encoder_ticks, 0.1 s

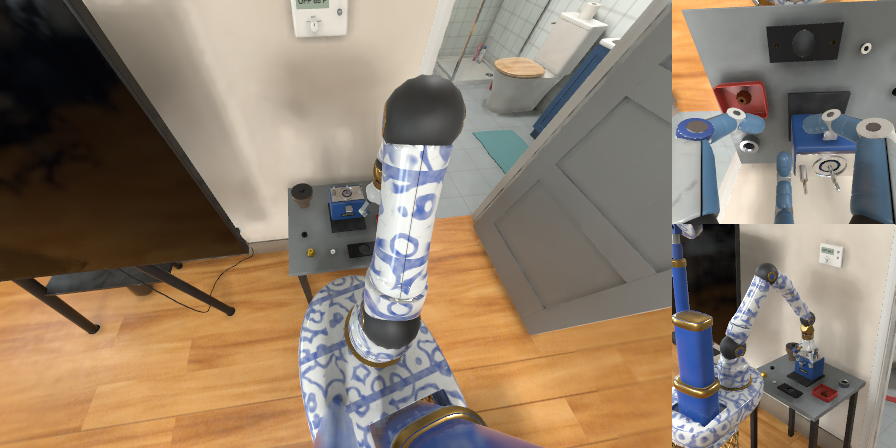R joints 20 24 -8 120 8 31 -79, 431 -178 826, 9 -3 -100, 70 71 5, 47, tips 0 -32 133, 27 16 133, -27 16 133. Torso joints 464. Base. Camera 7 127 1477, 53 -19 -83, -34 -94 0
2272,2321,1962,3418,2141,2396,1151,47,0,-32,133,27,16,133,-27,16,133,464,0,0,2048

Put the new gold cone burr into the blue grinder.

2184,2294,1959,3461,2131,2389,1260,47,0,-32,133,27,16,133,-28,16,133,464,0,0,2048
